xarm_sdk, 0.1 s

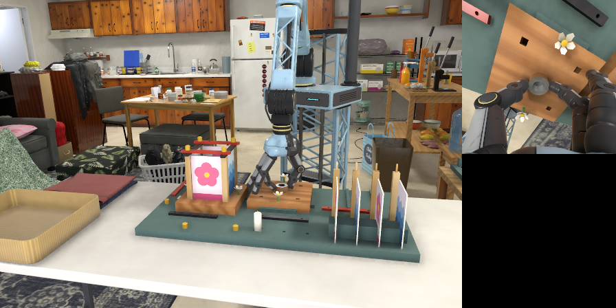R 615 287 80, 0 0 -100, 78 -62 0, 36, tips 0 -32 176, 30 97 176, 0 28 178, -30 103 174. Base. Camera 1642 988 542, -71 -64 -27, -66 75 -3
arm.set_servo_cartesian([614.6, 287.1, 79.9, -180.0, 0.0, 51.6])
arm.set_gripper_position(203)
arm.move_thumb(0.0, -31.6, 175.5)
arm.move_index(30.3, 97.3, 175.7)
arm.move_middle(0.0, 28.1, 178.0)
arm.move_ring(-30.3, 102.5, 173.7)
base.move(0.0, 0.0, 0.0)

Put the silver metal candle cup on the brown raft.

arm.set_servo_cartesian([614.7, 287.3, 78.7, -180.0, 0.0, 51.6])
arm.set_gripper_position(119)
arm.move_thumb(0.0, -25.6, 174.0)
arm.move_index(30.3, 97.7, 175.5)
arm.move_middle(0.0, 18.6, 175.5)
arm.move_ring(-30.3, 105.5, 171.7)
base.move(0.1, 0.0, 0.0)
